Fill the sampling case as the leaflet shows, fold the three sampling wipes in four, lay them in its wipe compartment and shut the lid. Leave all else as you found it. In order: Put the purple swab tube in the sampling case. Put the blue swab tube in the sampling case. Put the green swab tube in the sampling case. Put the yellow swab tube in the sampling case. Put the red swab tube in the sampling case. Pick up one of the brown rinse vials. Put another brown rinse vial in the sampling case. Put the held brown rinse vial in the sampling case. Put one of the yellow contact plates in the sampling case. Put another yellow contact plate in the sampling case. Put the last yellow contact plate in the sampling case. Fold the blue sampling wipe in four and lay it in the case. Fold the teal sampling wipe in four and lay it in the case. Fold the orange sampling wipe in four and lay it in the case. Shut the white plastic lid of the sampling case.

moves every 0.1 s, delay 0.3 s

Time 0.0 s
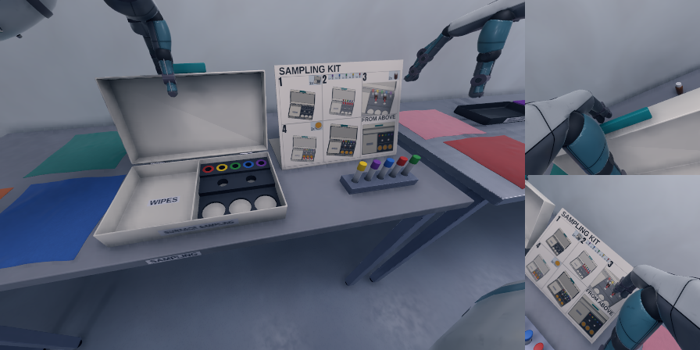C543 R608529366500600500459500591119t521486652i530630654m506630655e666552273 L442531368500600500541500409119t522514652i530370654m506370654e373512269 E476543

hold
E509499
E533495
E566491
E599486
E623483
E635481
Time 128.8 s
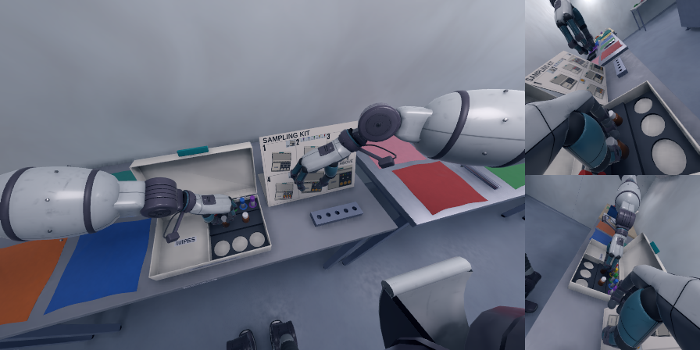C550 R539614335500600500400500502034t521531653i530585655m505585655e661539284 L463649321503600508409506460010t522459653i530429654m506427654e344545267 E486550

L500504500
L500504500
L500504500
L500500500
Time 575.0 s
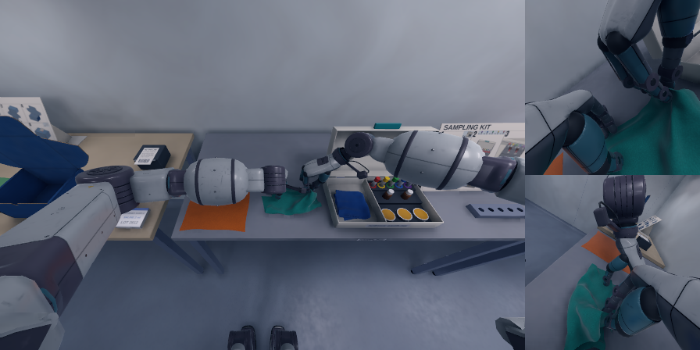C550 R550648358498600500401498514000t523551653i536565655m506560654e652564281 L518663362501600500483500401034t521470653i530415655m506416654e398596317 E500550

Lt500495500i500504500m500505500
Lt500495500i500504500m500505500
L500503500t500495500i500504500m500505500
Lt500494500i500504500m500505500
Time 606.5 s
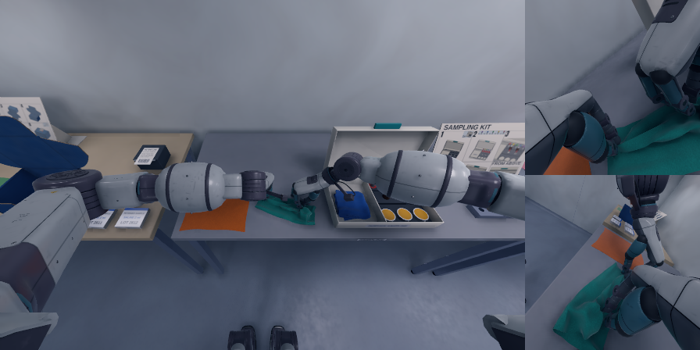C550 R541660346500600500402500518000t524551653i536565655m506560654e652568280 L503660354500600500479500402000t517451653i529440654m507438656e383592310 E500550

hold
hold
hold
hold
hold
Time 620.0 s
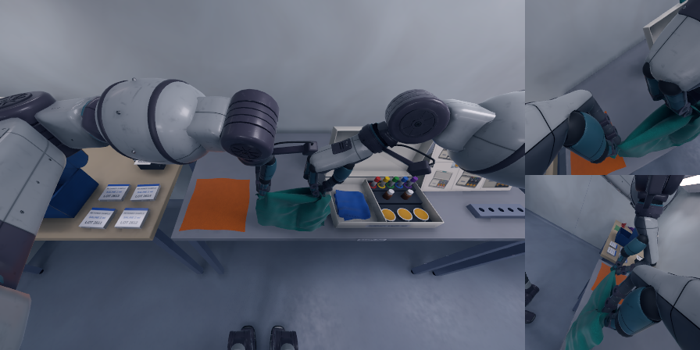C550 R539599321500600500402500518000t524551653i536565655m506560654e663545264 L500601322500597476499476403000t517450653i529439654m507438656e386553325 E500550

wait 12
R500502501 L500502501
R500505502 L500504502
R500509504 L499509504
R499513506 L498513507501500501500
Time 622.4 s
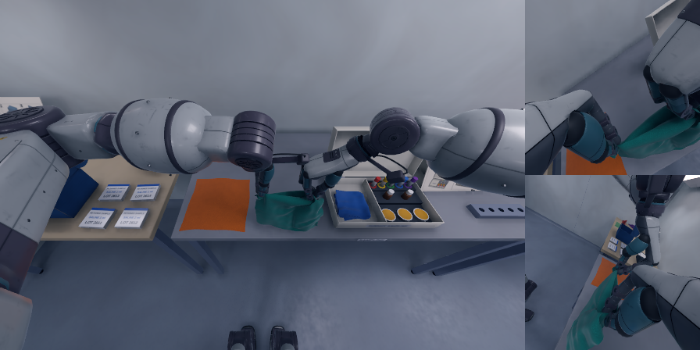C550 R538613327500600500402500518000t524551653i536565655m506560654e661551269 L499614329499598479499479402000t517450653i529439654m507438656e384560322 E500550

R500514516501501500500 L499513517504500499500e497506497
R500515516 L498515516503500500500e497507497
R500514516500501500500 L499515516503500500500e498507498
R500513517 L500513517503500499500e499505498
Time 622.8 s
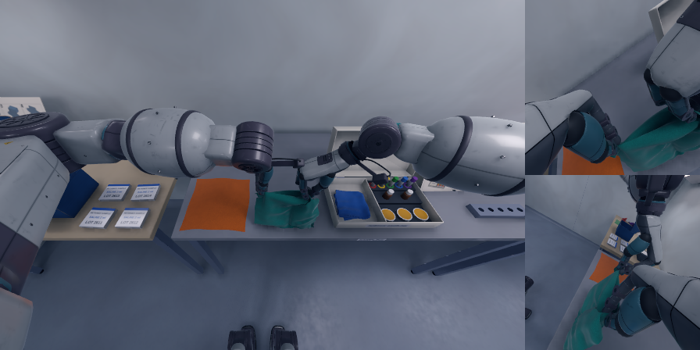C550 R538621333500600500402500518000t524551653i536565655m506560654e658553273 L499621336499598483500483402000t517450653i529440654m507438656e383562322 E500550

R500515517501501500500 L499515517503500500500e499507498
R499514518501501500500 L499515517503500500500e499506498
R499514517 L499515516503500500500
R500515516500501500500 L499515516503500500500
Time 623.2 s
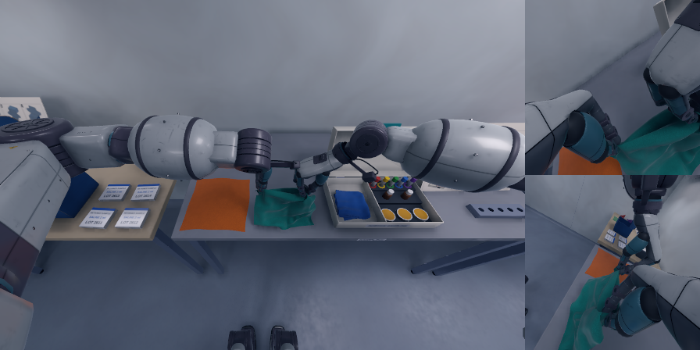C550 R538627340500600499402500519000t524551653i536565655m506560654e656556277 L499627343499599486499486401000t517450653i529440654m507438656e383565321 E500550

R500514516501502500500 L499514517504500499500
R500514517 L499514517504500499500
R500515516 L498515516503500500500
R499515516500501500500 L499515516503500500500
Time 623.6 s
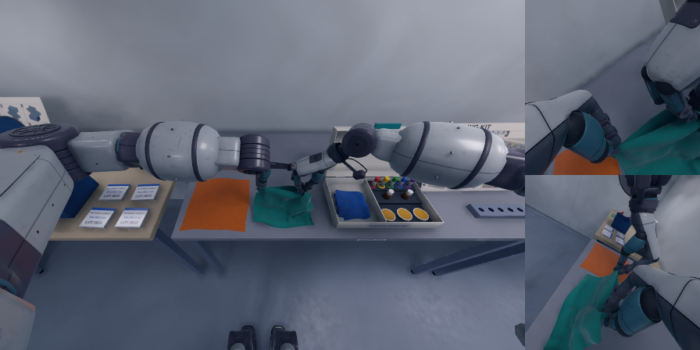C550 R538634348500600500402500521000t524551653i536565655m506560654e653559281 L499634351499600490499490400000t517450653i529440654m507438656e383568320 E500550

R500515517 L499514517503500500500e502504500
R500514517 L499514517503499500500e502503500
R500514517501501499500 L499514517503500499500e502505500
R500515517e492504510 L499515516503500500500e501506499
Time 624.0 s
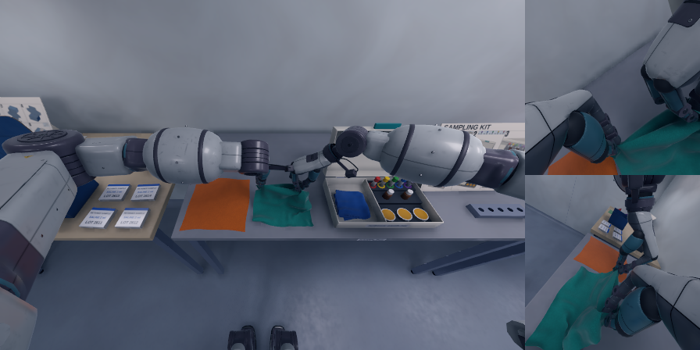C550 R537640355500600500403500522000t524551653i536565655m506560654e650563286 L499640358499600494499494400000t517450653i529440654m507438656e384571320 E500550

R499515516500501500500e492505510 L499515516503500500500e502507499
R500512518e492505509 L499513518e503505500
R500515517500501500500 L499515516e503506500
R500513517501502500500 L500514516e504506500
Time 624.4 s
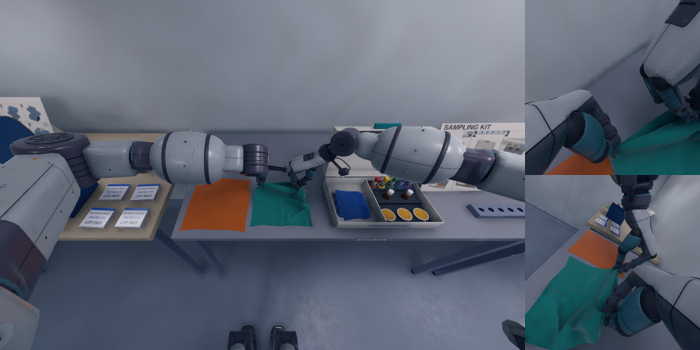C550 R537647362500600500403500523000t524551653i536565655m506560654e646565290 L498647365499600498500498400000t517450653i529440654m507438656e385573320 E500550

R500510516 L500511516e504504501
R500510513 L499510513e503504501
R500507509 L499507508e502503500
R500503506 L500503505e501501500
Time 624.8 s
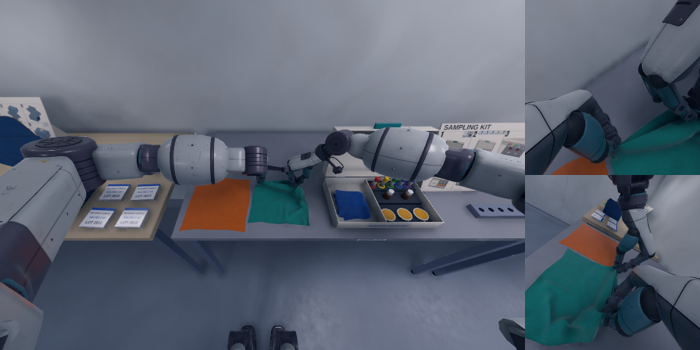C550 R537653370500600500403500525000t524551653i536565655m506560654e642568294 L498653373499600499499499400000t517450653i529440654m507438656e387575320 E500550

L500501503
hold
hold
hold
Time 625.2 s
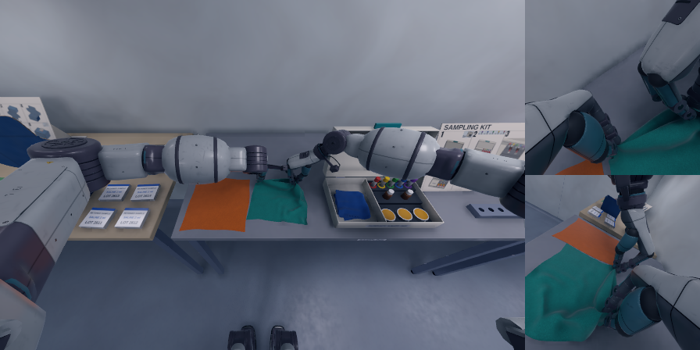C550 R537655374500600500403500525000t524551653i536565655m506560654e641569295 L498655376499600499499499400000t517450653i529440654m507438656e388576321 E500550

hold
hold
hold
R501502500 L500501500
R501504501 L500503500501500500500
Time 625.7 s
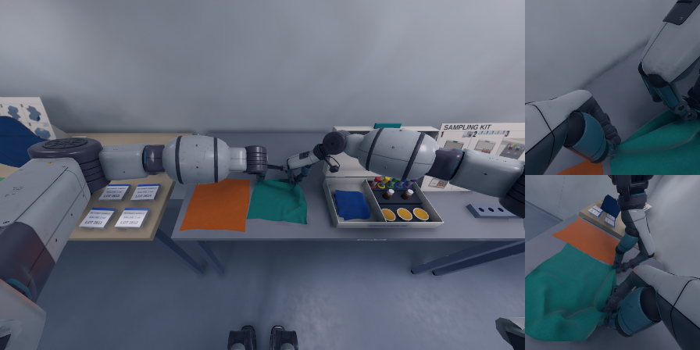C550 R537655373500600500403500526000t524551653i536565655m506560654e641569295 L498655376499600499499499400000t517450653i529440654m507438656e388576321 E500550

R501506502 L500507501
R501508502499501500500 L501510503
R501510502 L501511504
R501510503 L501510503
R501507502 L501507501501500499500
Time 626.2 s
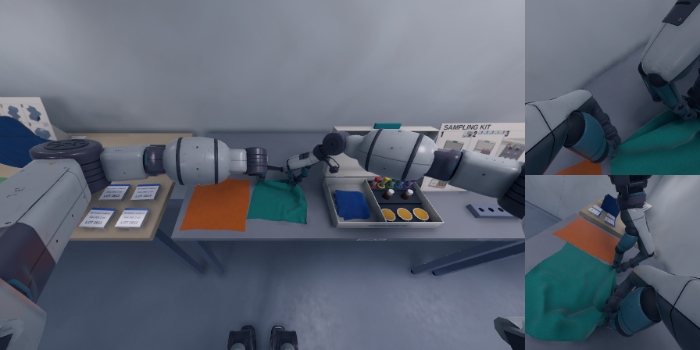C550 R538657374500600500403500526000t524551653i536565655m506560654e640571296 L498658377500600500500500400000t517450653i529440654m507438656e389578320 E500550

R501504500 L500504501
L499502500
R500501500
L500501500
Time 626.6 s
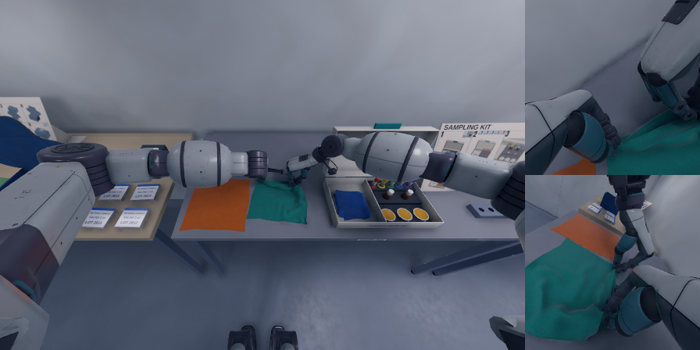C550 R538661375500600499404500526000t524551653i536565655m506560654e639572296 L499661377500600500500500400000t517450653i529440654m507438656e389580320 E500550

hold
hold
hold
R500501500 L500501500
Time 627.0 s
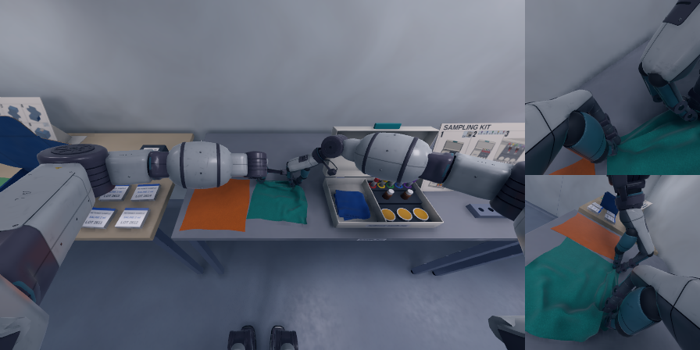C550 R538661375500600500404500526000t524551653i536565655m506560654e639572296 L499661378500600501500501400000t517450653i529440654m507438656e389580320 E500550

hold
R501502500
R501502500
R500502500 L500502500
hold
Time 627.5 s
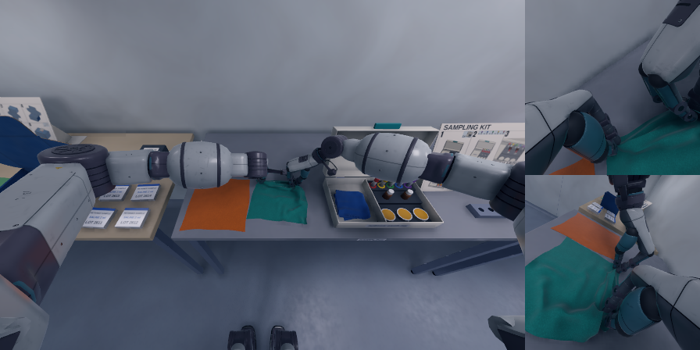C550 R538662375500600500404500526000t524551653i536565655m506560654e639573296 L499661378500600501500501400000t517450653i529440654m507438656e389580320 E500550

L499501500
hold
hold
hold
R502501501t501526489i493483493m501493496 L500501502t507473489i499516493m499510494
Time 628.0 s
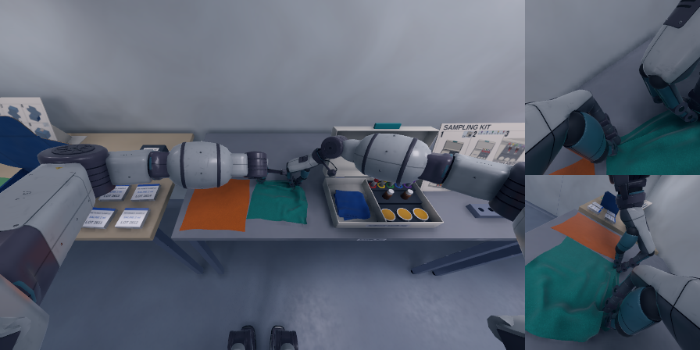C550 R538662375500600500404500526000t524551653i536565655m506560654e639573296 L499662378500600501500501400000t517450653i529440654m507438656e389580320 E500550

R505501501t499512494i494492496m500502498 L500501505t506487494i500505497m499501496
R508501501t498502499i495497499m500505500 L500501507t504495499i499497500m499498499
R510502500t498494500i498503499m500510501 L500500507t503504500i497489501m500490501
R510502500t498496501i498499499m500506501 L499500507t504502501i498494500m500494501
R510502500t499493500i498502498m500508500 L499500508t505506501i499493500m500492501
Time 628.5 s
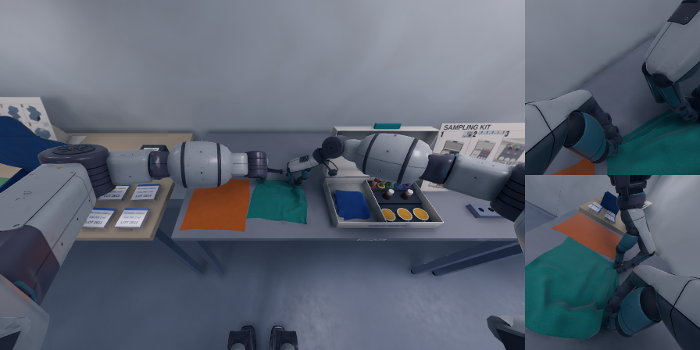C550 R539662375500600499404500526000t523551653i531569656m506563654e640573295 L499662379500600501499501400000t518449652i531438654m506438653e390580320 E500550

R508501500t499497500i499501499m500503500 L500499508t501503500i500497500m500497500
R508501501t500494500i499506499m500506500 L500499507t500505500i500495500m500496500
R507501501t500490500i500508500m500506500 L500500505t499507500i500494500m500494500
Rt500486500i501510501m500510500 Lt499510500i500491500m500491500
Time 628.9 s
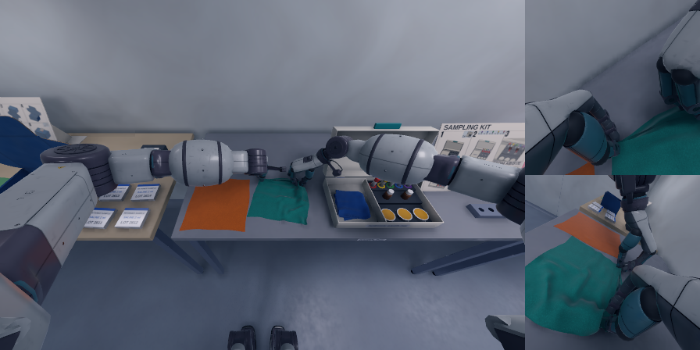C550 R543662375500600500404500526004t521546653i529570654m506572654e641573293 L499662382500600501500501400004t522454653i529429655m506429655e391580321 E500550

Rt500482500i501511501m500514500 L500500501t500511500i500490500m500489500
Rt500481500i501512501m500516500 Lt500512500i500489500m500489500
Rt500488500i500515500 Lt500512500i500489500m500489500
Rt500495500i500515500 Lt500510500i500490500m500491500
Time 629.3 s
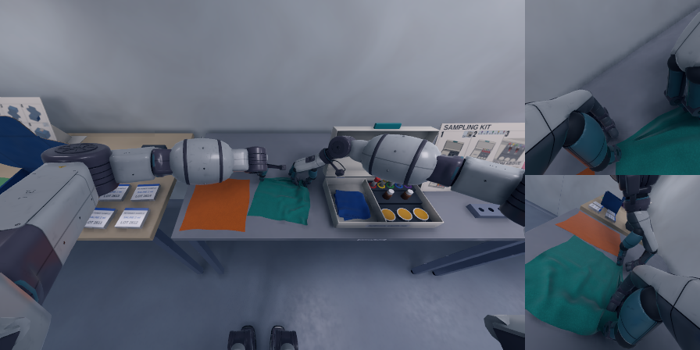C550 R545662375500600500404500526027t521533653i530579654m506581654e642573292 L499662384500600501499501400022t521463653i530421654m506421654e391580321 E500550

Rt500500501i500512500 Lm500494500
Ri500508500m500500501 Li500497500
Rt500501500
Rt500501500i500499500
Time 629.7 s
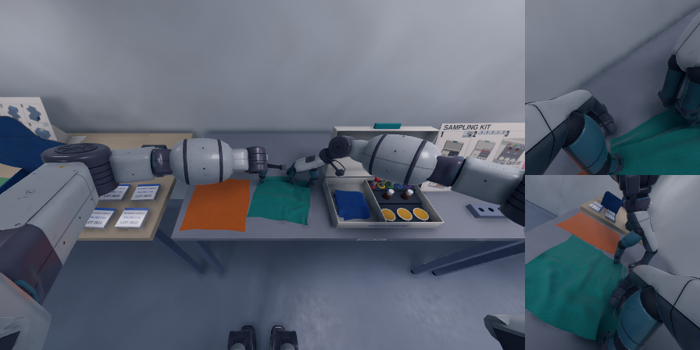C550 R545662375500600500404500526051t521522653i530595654m506593654e642573292 L499662384500600501500501400046t521475653i530408654m506409654e391580321 E500550

Ri500495500
Rt500506499i500497500m500499500
Rt501512498i500495500m500497499
R500501500500500500500t501516497i500493499m500495499
Rt501511498i500494499
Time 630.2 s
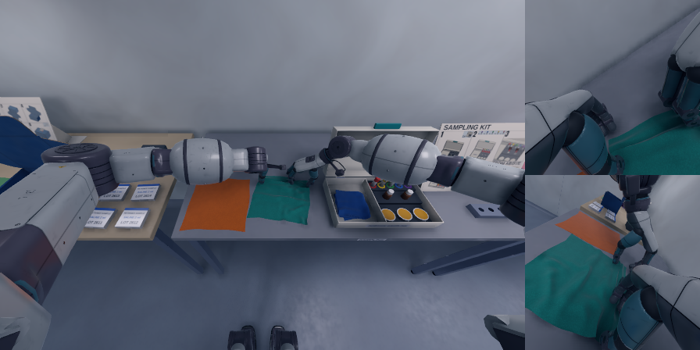C550 R545662375500600500404500526050t521523653i530596654m506592654e642573292 L499662384500600501500501400048t521476653i530408654m506408654e391580321 E500550

Rt500503500i500497500m500497500
Rt499486502i500502501m500505501
Rm500506501
Ri500503501m500505501
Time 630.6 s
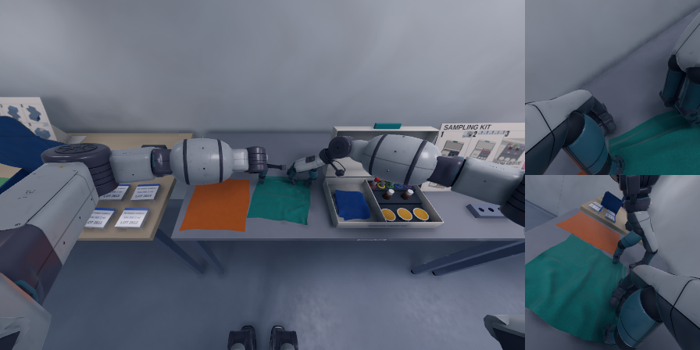C550 R545662375500600500404500526030t522538651i530589653m506587653e642573292 L499662384500600501500501400048t521476653i530408654m506408654e391580321 E500550

Rm500503501
hold
hold
R500497499i500501500 L500499500
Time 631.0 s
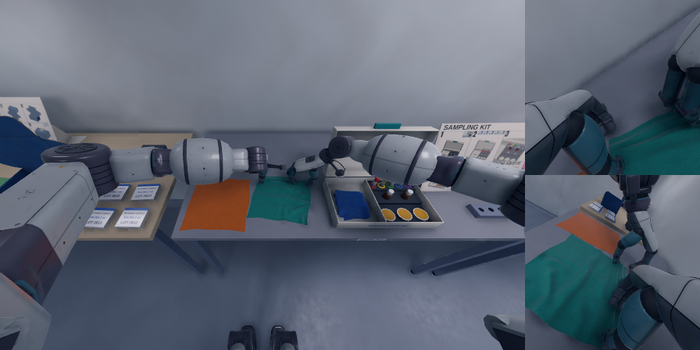C550 R545662375500600500404500526046t521525653i530592655m506592654e642573292 L499662384500600501500501400048t521476653i530408654m506408654e391580321 E500550

R500492499500501500500 L500496500
R500481498500503500500 L500492500
R500474496500505500500t500502501i500497500m500497500 L500490500
R499476491500510500500t500502500m500498499 L500486499
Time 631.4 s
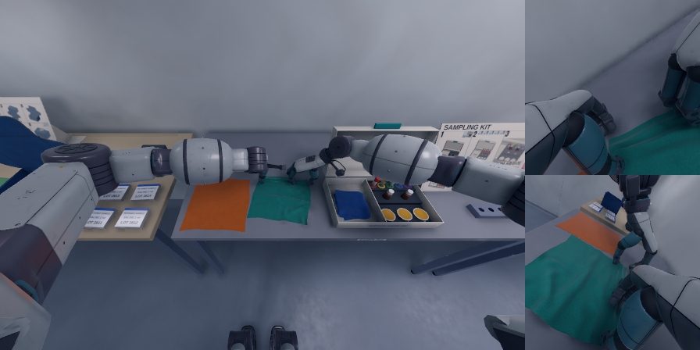C550 R545660374500600500404500527049t521524653i530593655m506593655e643572292 L499661384500600501500501400048t521476653i530408654m506408654e391580321 E500550

R498484485500515500500t501511499i500492499m500495499 L500483498t500497500i500501500m500502500
R498490482500516500500t500502500i500498500m500497500e513488486 L500482493499500501500t500498500m500501500e497489502
R498495483500517500500t500506499i500495499m500497499e512491486 L499482488t501492499i500505500m500502500e494488501
R497499483500517500500t499497500i500502500m500500501e510497486 L498487482500502500500t500499500i500501500e491493497
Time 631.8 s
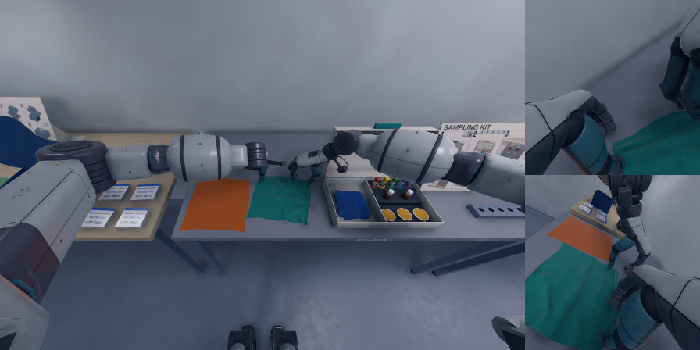C550 R545651371500600500409500541043t522527653i530589655m506591654e647567287 L499655383500600501500501400048t521476653i530408654m506408654e390577321 E500550

R497500482500517501500t500498500m500501500e508502486 L496496476500503500500t500498500i500501500e488499494
R497499482500517500500 L495499474500503500500t500492499i500505499m500504499e488500493
R497499482500517500500 L496499474499503500500t499501500i500501500m500501500
R497499483501517500500 L496500474499503500500
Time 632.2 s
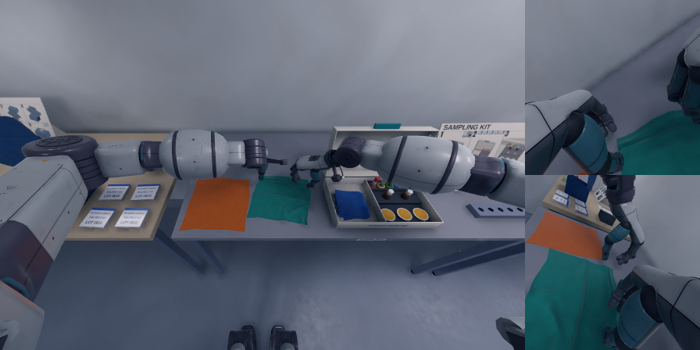C550 R543650363499600500422499563039t521529653i530588654m506589655e652565282 L498650376500600501497501400041t522472653i530410654m506410654e386574320 E500550

R498500483501517500500 L496500474
R497500483500517500500 L497500474500502501500e492500494
R497500483500517500500 L497500474500503501500e491498495
R497500483500517500500 L496500474499503500500e491499494
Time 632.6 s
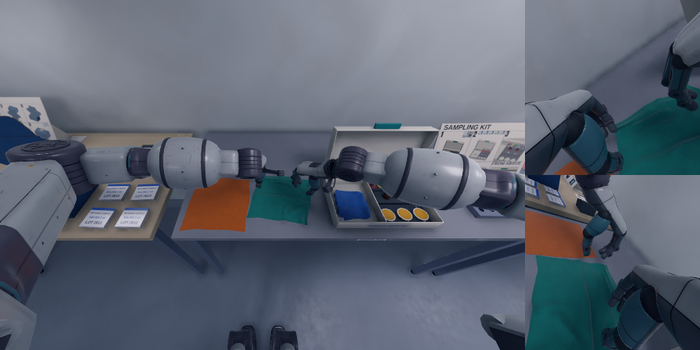C550 R542649356500600501441499581041t522528653i530589654m506589654e654568276 L496649364500600500493501400040t521472653i530412654m506411654e381575316 E500550

R497501482500517500500 L496501474499503500500e490502493
R497499483500517499500 L496499475500503500500e491501493
R497500483500517499500 L496501474499503500500e492501493
R497501483500517499500 L497505475499503500500
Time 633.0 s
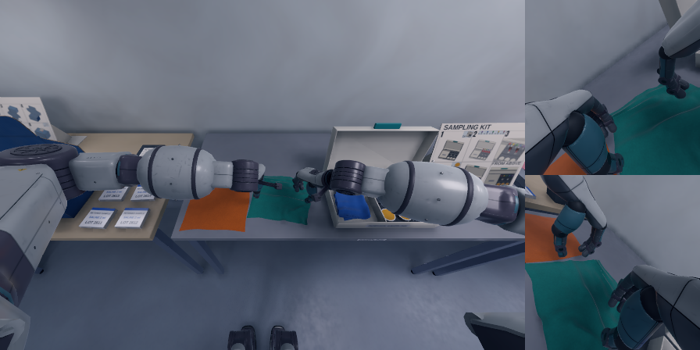C550 R541649348499600501464499593041t522528653i530589654m506589654e654573273 L494649353500600501489501401041t521473653i530411654m506411654e377575313 E500550

R497501483500517499500 L497510479
R497504483499516500500 L497515485499502500500
R497508483499516500500e490515507 L498516491
R498516484500514499500e489517506 L499514494500501500500
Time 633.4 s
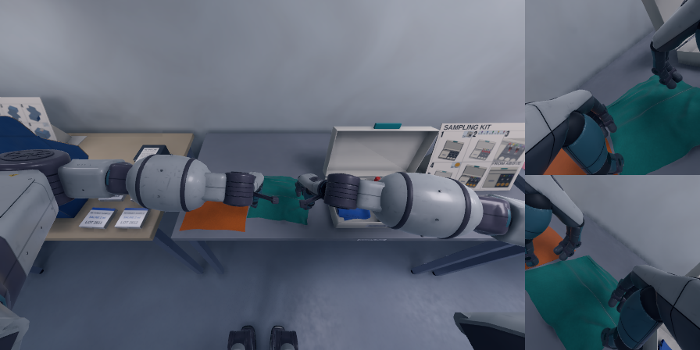C550 R540649341499600501490498599041t522528653i530589654m506589654e652579274 L492651342500600500485500401041t521473653i530411654m506411654e373577310 E500550

R498521488500511499500 L500512496
R499519492499507499500 L500508498
R499513495499503499500 L500505499
R499507498500501499500
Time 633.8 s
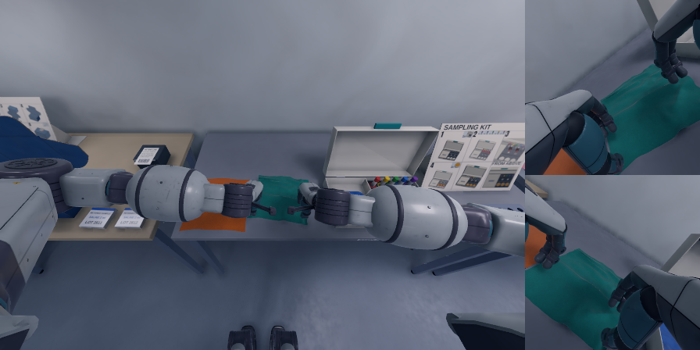C550 R539655334499600501511499599041t522528653i530589654m506589654e648586275 L492657339500600500483500401041t521473653i530411654m506411654e373581308 E500550

hold
hold
hold
R500503499 L500503501500501500500
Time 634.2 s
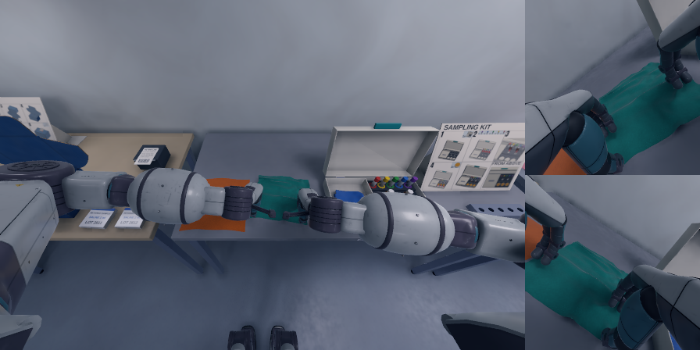C550 R539658333500600501514499599041t522528653i530589654m506589654e646589276 L492658339500600500483500401041t521473653i530411654m506411654e373581308 E500550

R500505498 L500506501
R500506498499500500500 L499507501e501499501
R500506499 L499506501e501498501
L500503502500501500500
hold
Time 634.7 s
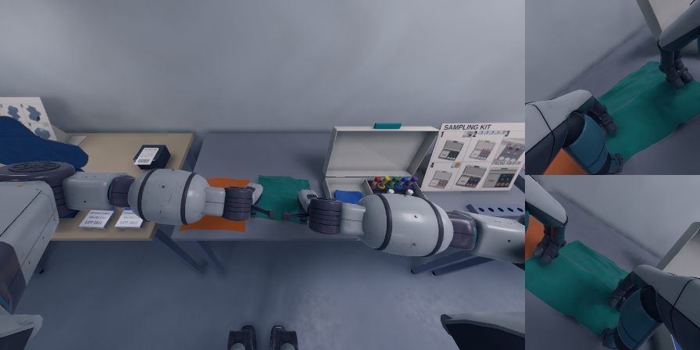C550 R539660333500600501514499599041t522528653i530589654m506589654e646590275 L492661339500600500483500402041t521473653i530411654m506411654e373582308 E500550

L500500500
hold
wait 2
R500501500
R500502500 L500501500
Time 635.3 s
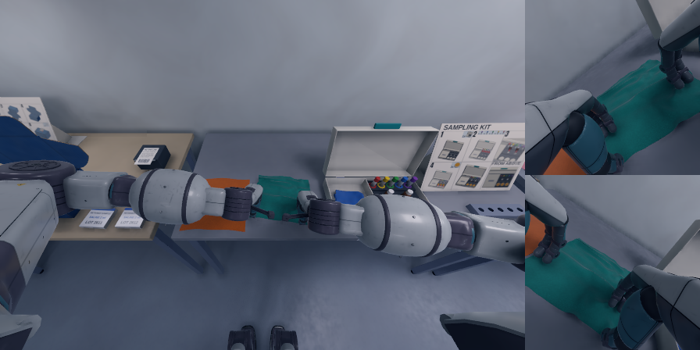C550 R539661333500600500514500599041t522528653i530589654m506589654e646590275 L492662340500600500482500402041t521473653i530411654m506411654e373581308 E500550

R500502500 L500502500
R500502500 L500503500
R500502500 L500503500
R500502500 L500503500
R499502500 L500502500
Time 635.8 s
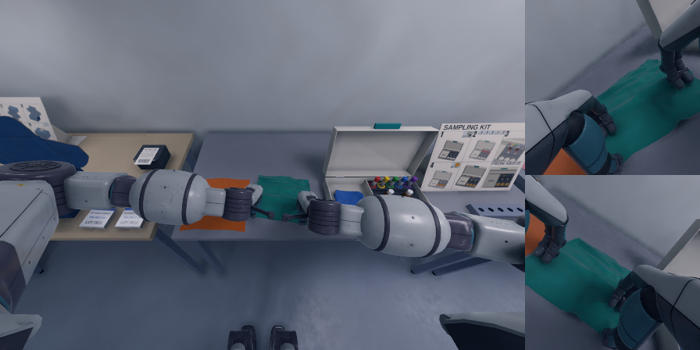C550 R539662333500600500514500599041t522528653i530589654m506589654e646590275 L491662340500600500482500402041t521473653i530411654m506411654e373582308 E500550

R499503500 L500503500
R500503500 Lt501500500
L500502500
Rt500499501
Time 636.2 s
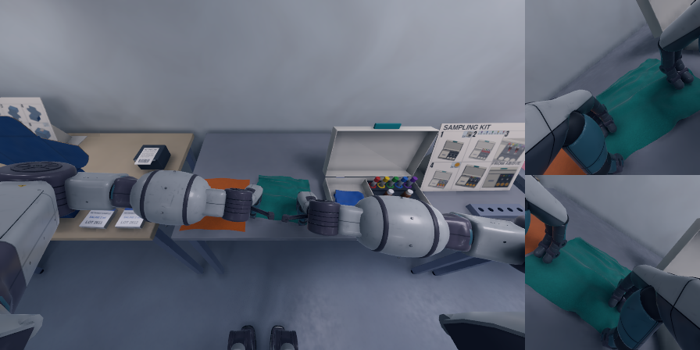C550 R539663333500600501514500599041t522528653i530589654m506589654e646591275 L492663340500600500482500402041t521473653i530411654m506411654e373582308 E500550

R500502500 Lt501501501
Rt500498501
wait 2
Ri500499501
Rt500497500 L500502501500500500500
Lt502502500
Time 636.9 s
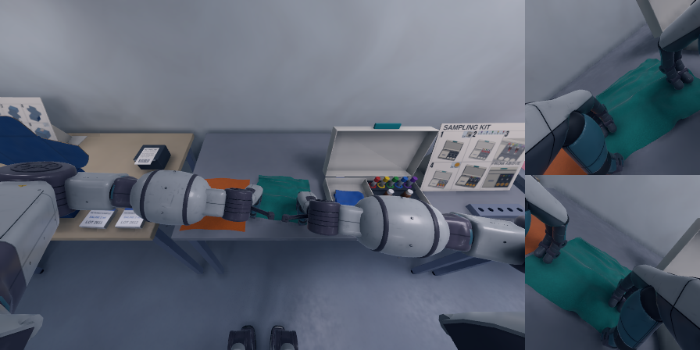C550 R539662333500600500514500599040t521529653i530589654m506589654e646591275 L492663340500600500482500402040t521472653i530411654m506411654e373582308 E500550

R501502500
R501502500499500500500 L500502500500500500500
Ri500501500
Rt500501500
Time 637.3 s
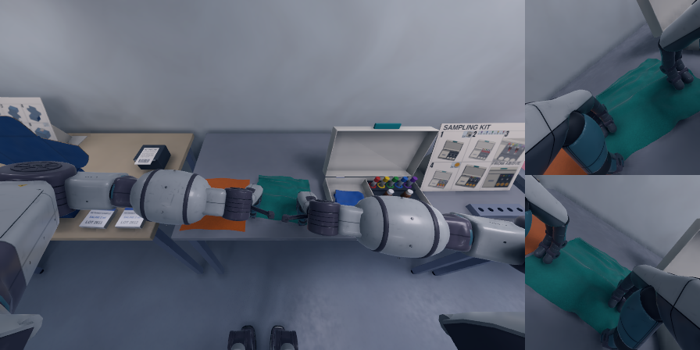C550 R539662333500600501514499599042t521526653i530588655m506589654e646591275 L492663340500600500482500402041t521473653i530412654m506411654e373582308 E500550

hold
hold
Rt500501500i500501499 Lt500500501
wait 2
R500502501
Lt499500499
Ri500500501m500499500 L500503500499500500500
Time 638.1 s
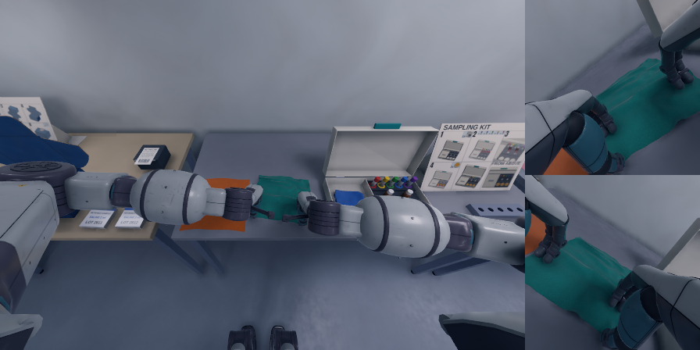C550 R539662333500600500514500599042t522527653i530589654m506589654e646591275 L492663340500600499482499402041t522473654i530411654m506411654e373582308 E500550

R500502501499500500500
L500502500499500501500
R500503500
L500503500
